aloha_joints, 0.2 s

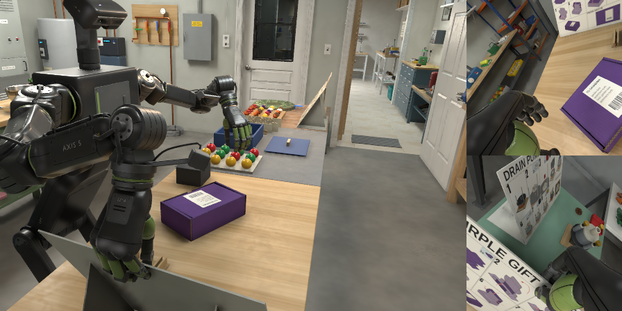R joints 77 53 -50 62 50 -111 84, 536 -504 255, -1 34 -94, 3 -94 -34, 0, tips 15 40 124, 21 52 126, 5 52 125, -13 51 122, -28 52 109. L joints 44 62 -31 126 76 -78 10, 416 221 224, -1 1 -100, -76 65 1, 51, tips 14 -14 125, 21 -80 126, 4 -80 126, -13 -81 121, -28 -83 110. Torso joints 447. Base. Camera 818 -892 617, -32 88 -34, 94 35 3
[0.760, 1.087, -0.538, 2.192, 1.320, -1.366, 0.169, 0.54, 0.014, -0.014, 0.125, 0.021, -0.080, 0.126, 0.004, -0.080, 0.126, -0.013, -0.081, 0.121, -0.028, -0.083, 0.110, 1.351, 0.925, -0.875, 1.087, 0.865, -1.932, 1.461, 0.00, 0.015, 0.040, 0.124, 0.021, 0.052, 0.126, 0.005, 0.052, 0.125, -0.013, 0.051, 0.122, -0.028, 0.052, 0.109, 0.447, 0.000, 0.000, 0.000]

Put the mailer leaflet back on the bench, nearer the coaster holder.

[0.759, 1.088, -0.538, 2.192, 1.320, -1.365, 0.169, 0.54, 0.015, -0.014, 0.125, 0.021, -0.080, 0.126, 0.004, -0.080, 0.126, -0.013, -0.081, 0.121, -0.028, -0.083, 0.110, 1.363, 0.902, -0.878, 1.155, 0.849, -1.994, 1.518, 0.00, 0.020, 0.074, 0.105, 0.020, 0.032, 0.116, 0.005, 0.042, 0.120, -0.012, 0.046, 0.119, -0.027, 0.051, 0.109, 0.447, 0.000, 0.000, 0.000]
